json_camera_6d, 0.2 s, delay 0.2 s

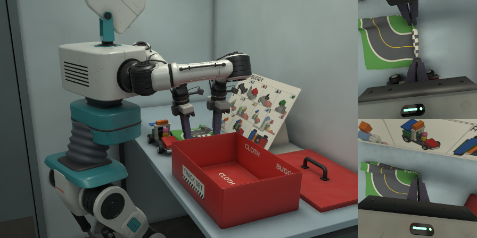R 162 73 1630, -3 95 30, 37 29 -88, 4. L 39 85 1585, 16 92 36, 37 29 -88, 5. Base. Camera 1375, -1 -95 -30
{"right": {"position": [0.162, 0.073, 1.630], "rotation": [0.930, -0.083, 0.357, 0.365, 0.291, -0.884], "gripper": 0.004}, "left": {"position": [0.039, 0.085, 1.585], "rotation": [0.916, -0.277, 0.291, 0.368, 0.287, -0.884], "gripper": 0.005}, "base": [0.000, 0.000, 0.000]}

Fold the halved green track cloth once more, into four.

{"right": {"position": [0.164, 0.078, 1.626], "rotation": [0.931, -0.088, 0.355, 0.365, 0.281, -0.888], "gripper": 0.000}, "left": {"position": [0.041, 0.089, 1.582], "rotation": [0.916, -0.277, 0.291, 0.367, 0.277, -0.888], "gripper": 0.006}, "base": [0.000, 0.000, 0.000]}
